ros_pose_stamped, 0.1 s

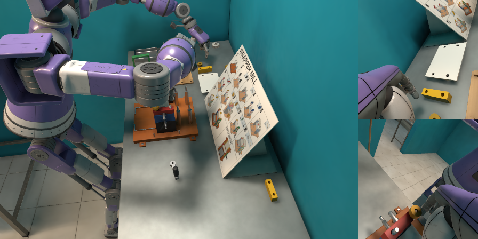R 363 -53 156, -1 0 -100, -94 -35 1, 42, tips 15 9 124, 14 89 125, 7 43 74, -10 40 66. L 564 362 72, 0 0 -100, -76 65 0, 36, tips 15 -12 125, 15 -82 126, 6 -43 74, -10 -40 66. Base. Camera 408 -871 878, 1 70 -71, 99 -9 -7
right_pose: {position: {x: 0.3632, y: -0.0530, z: 0.1562}, orientation: {x: 0.820, y: -0.572, z: -0.004, w: 0.002}}
right_gripper: {position: 0.0416}
right_thumb: {thumb_x: 0.0153, thumb_y: 0.0095, thumb_z: 0.1242}
right_index: {index_x: 0.0142, index_y: 0.0887, index_z: 0.1253}
right_middle: {middle_x: 0.0067, middle_y: 0.0434, middle_z: 0.0736}
right_ring: {ring_x: -0.0099, ring_y: 0.0401, ring_z: 0.0660}
left_pose: {position: {x: 0.5639, y: 0.3622, z: 0.0720}, orientation: {x: -0.420, y: 0.907, z: 0.000, w: 0.002}}
left_gripper: {position: 0.0356}
left_thumb: {thumb_x: 0.0151, thumb_y: -0.0119, thumb_z: 0.1245}
left_index: {index_x: 0.0148, index_y: -0.0817, index_z: 0.1256}
left_middle: {middle_x: 0.0062, middle_y: -0.0434, middle_z: 0.0742}
left_ring: {ring_x: -0.0098, ring_y: -0.0404, ring_z: 0.0657}
base: {forward: 0.0000, left: 0.0000, turn_left: 0.000}

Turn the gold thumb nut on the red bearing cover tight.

right_pose: {position: {x: 0.3833, y: -0.0535, z: 0.1562}, orientation: {x: 0.820, y: -0.572, z: -0.003, w: 0.000}}
right_gripper: {position: 0.0394}
right_thumb: {thumb_x: 0.0153, thumb_y: 0.0096, thumb_z: 0.1243}
right_index: {index_x: 0.0148, index_y: 0.0843, index_z: 0.1256}
right_middle: {middle_x: 0.0067, middle_y: 0.0434, middle_z: 0.0737}
right_ring: {ring_x: -0.0099, ring_y: 0.0401, ring_z: 0.0661}
left_pose: {position: {x: 0.5641, y: 0.3619, z: 0.0721}, orientation: {x: -0.420, y: 0.907, z: 0.000, w: 0.002}}
left_gripper: {position: 0.0359}
left_thumb: {thumb_x: 0.0152, thumb_y: -0.0117, thumb_z: 0.1245}
left_index: {index_x: 0.0148, index_y: -0.0816, index_z: 0.1256}
left_middle: {middle_x: 0.0062, middle_y: -0.0435, middle_z: 0.0736}
left_ring: {ring_x: -0.0098, ring_y: -0.0410, ring_z: 0.0649}
base: {forward: -0.0001, left: 0.0000, turn_left: 0.000}
